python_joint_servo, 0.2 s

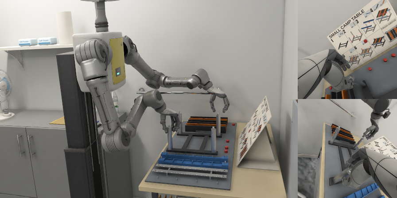R joints 13 10 -72 119 -4 -81 33, 344 117 135, 0 0 -100, 68 73 0, 27, tips 15 31 133, 25 74 135, 6 75 135, -11 77 131. L joints 17 48 -30 110 27 -67 41, 616 340 184, 0 0 -100, -100 5 0, 39, tips 14 -23 134, 25 -79 136, 7 -79 136, -12 -79 132. Torso joints 905. Base. Camera 578 -1435 687, -21 95 -23, 98 20 -6
right.servo_j([0.226, 0.174, -1.262, 2.077, -0.076, -1.410, 0.569])
right.gripper.move(0.027)
right.move_thumb(0.015, 0.031, 0.133)
right.move_index(0.025, 0.074, 0.135)
right.move_middle(0.006, 0.075, 0.135)
right.move_ring(-0.011, 0.077, 0.131)
left.servo_j([0.301, 0.843, -0.532, 1.923, 0.466, -1.164, 0.719])
left.gripper.move(0.039)
left.move_thumb(0.014, -0.023, 0.134)
left.move_index(0.025, -0.079, 0.136)
left.move_middle(0.007, -0.079, 0.136)
left.move_ring(-0.012, -0.079, 0.132)
torso.move(0.905)
base.move(0.000, 0.000, 0.000)

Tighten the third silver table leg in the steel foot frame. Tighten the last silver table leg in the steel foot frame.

right.servo_j([0.313, 0.234, -1.263, 2.106, 0.116, -1.345, 0.426])
right.gripper.move(0.037)
right.move_thumb(0.014, 0.024, 0.134)
right.move_index(0.025, 0.076, 0.135)
right.move_middle(0.006, 0.077, 0.136)
left.servo_j([0.375, 0.876, -0.531, 1.990, 0.569, -1.227, 0.671])
left.gripper.move(0.040)
left.move_ring(-0.011, -0.079, 0.132)
